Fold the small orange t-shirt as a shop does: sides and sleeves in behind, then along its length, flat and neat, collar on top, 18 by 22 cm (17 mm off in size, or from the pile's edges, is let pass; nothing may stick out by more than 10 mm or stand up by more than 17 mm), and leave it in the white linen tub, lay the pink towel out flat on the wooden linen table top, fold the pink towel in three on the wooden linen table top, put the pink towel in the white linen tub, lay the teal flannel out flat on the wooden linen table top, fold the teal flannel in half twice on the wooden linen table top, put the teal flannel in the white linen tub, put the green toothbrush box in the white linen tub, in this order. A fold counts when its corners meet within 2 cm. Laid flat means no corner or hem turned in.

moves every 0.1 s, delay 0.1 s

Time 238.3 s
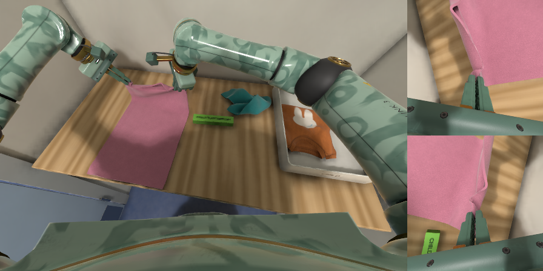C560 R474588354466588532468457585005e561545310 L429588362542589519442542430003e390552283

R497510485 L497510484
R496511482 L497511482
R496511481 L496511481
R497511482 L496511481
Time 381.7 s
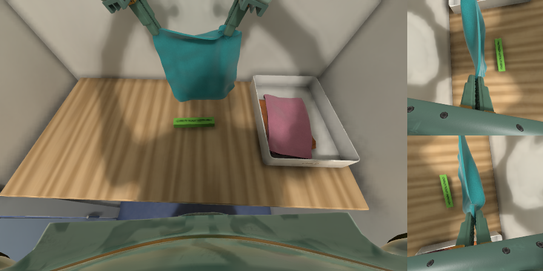C560 R515541351468592523495474596006e593511303 L471541354537592514472526408004e405518297

hold
hold
hold
hold
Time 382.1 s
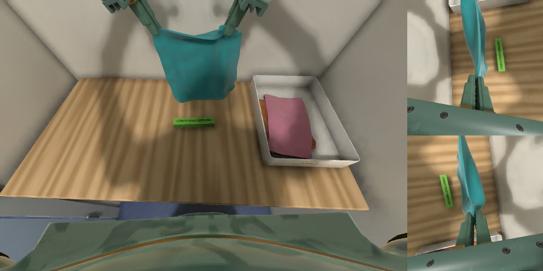C560 R515541351468592523495474596006e593511303 L471541354537592514472526408004e405518297

hold
hold
hold
hold
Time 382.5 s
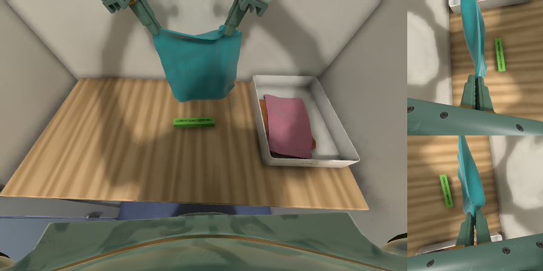C560 R515541351468592523495474596006e593511303 L471541354537592514472526408004e405518297

R495499500 L495499500500499500500
R490499500 L490499500
R488499500 L487499500501498500500
R488499500 L487499500
R488499500501499500500 L487499500501498500500
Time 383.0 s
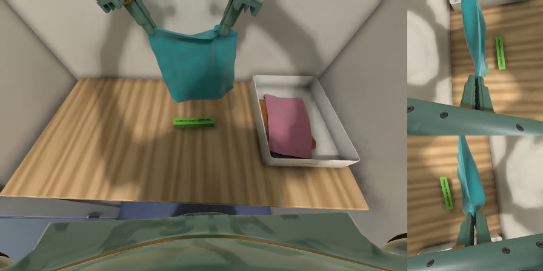C560 R512541351468592523495474596006e590511304 L468541354537592515473526407004e403518296

R488499500 L486499500
R487500500 L486499500500498500500
R486499500501500500500 L485499500500498501500
R485499500 L485499500501498501500
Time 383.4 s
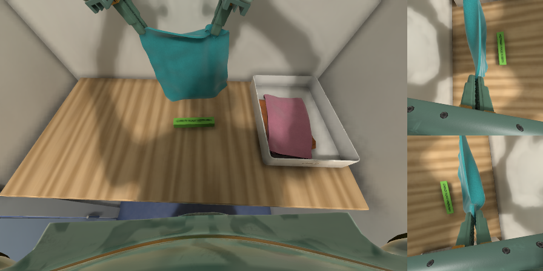C560 R506540352468592524494473596006e585510306 L462540354536592517476527407004e399519294

R485499500502500500500 L484498499501498500500
R484500500 L482499499501497500500
R483499500 L482499500501497500500
R482499501501499499500 L481499500501497500500
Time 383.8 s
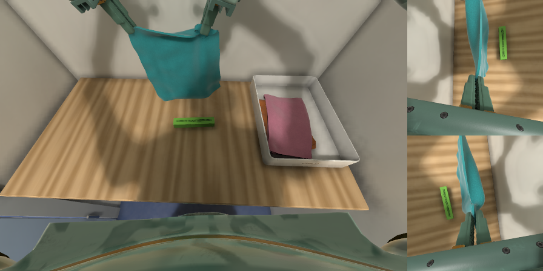C560 R499541352468591525494472596006e580510307 L455540354535592520479528406004e395519291

R481499501 L480499500
R479500500502500500500 L478499500501498500500
R478500500502500500500 L477499500501497500500
R478499500 L476499499501496501500
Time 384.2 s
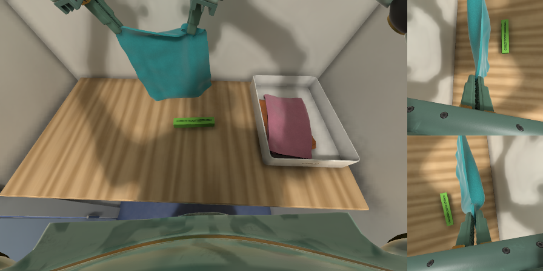C560 R491540352469591526494471595006e572509308 L446540354535591522482529406004e390520287

R477499501 L475499499501496501500
R474500501502500500500 L473499499502497500500
R472500501503501499500 L471501499502497500500
R469501500503503499500 L467502499502496501500
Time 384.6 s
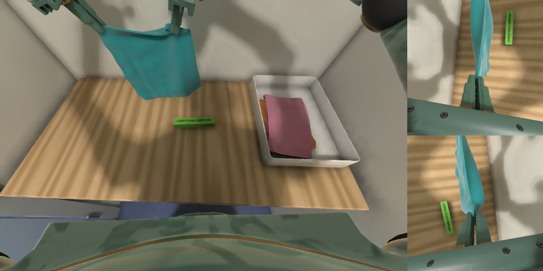C560 R481541353469591527494470595006e562508309 L435540354533591526487531406004e385521283

R466502499503504499500 L465502498502496501500
R464503499503503499500e463497493 L463503497502497501500
R464504498503503500500e463497492 L463505496502497501500
R468505497503504500500 L467506495502496501500
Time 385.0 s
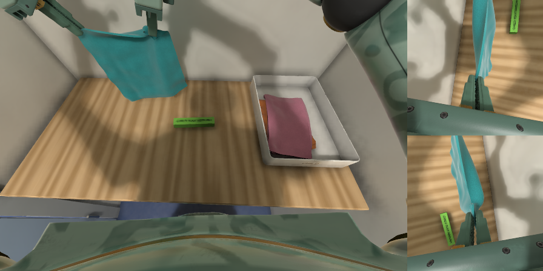C560 R466542353472591531497467594006e547507307 L420541354531590530491534406004e380523276

R474507497503504499500 L472507494502496501500
R483507496503502499500 L482508492502498502500
R491510493 L490510490
R497515488501498499500 L496514485500502502500
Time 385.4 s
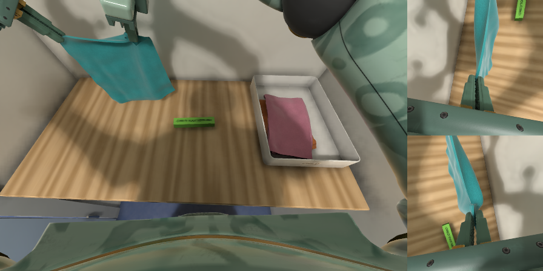C560 R455545351475590536501463593006e535508303 L409545351528590534495536407004e375526269

R499520483499496498500 L498520480499504502500
R499526477499495498500 L499526474499505502500
R499531471499494498500 L499530470499506502500
R500534468499494498500 L499533466499506501500
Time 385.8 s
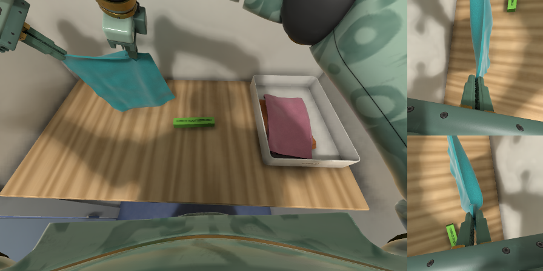C560 R453554344474590534496463593006e537511305 L407553343527591532490536407004e370529261

R499535466498494498500 L499535465499506501500
R499536466498494498500 L499536464499506502500
R499535467499494497500 L499535465498506502500
R500533469499494498500 L499533467498506501500
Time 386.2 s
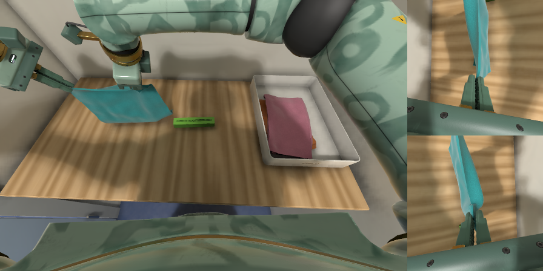C560 R453569330474592531487465593006e540517307 L407568329527592529481535408004e365532247

R499530471498494498500e497509500 L499530469499506501500
R499526474498494498500e497510500 L499527472499506501500
R500523476498493498500e496511500 L499523475499507501500
R500522479498493498500 L499521478500507501500
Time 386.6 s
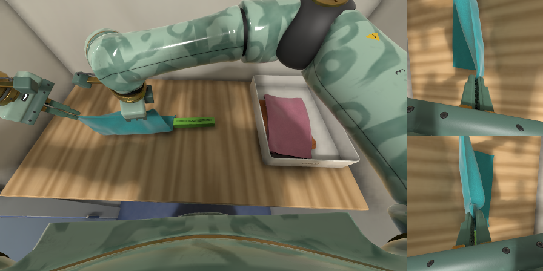C560 R453582318474593527478468592006e539522308 L406582316528593525472533410004e363530235

R500520480498494498500 L499520479500506501500
R499519480498494498500 L499519479500506501500
R499518481498494498500 L499517481500506501500
R500516483498494498500 L499517482500505501500
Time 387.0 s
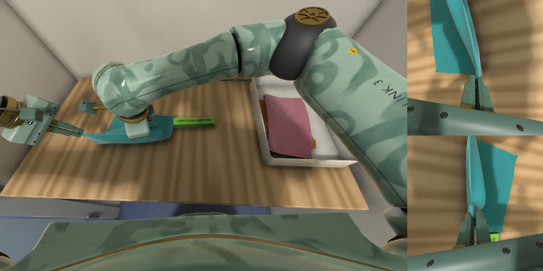C560 R452592309474594521468471590006e537527308 L406591307529593522463532413004e363528228

R500515484498495498500 L500516483500505501500
R500515485499495498500 L500514484500505501500
R500514485499495499500 L499513485500505501500
R500513486499495499500 L499512486500505501500
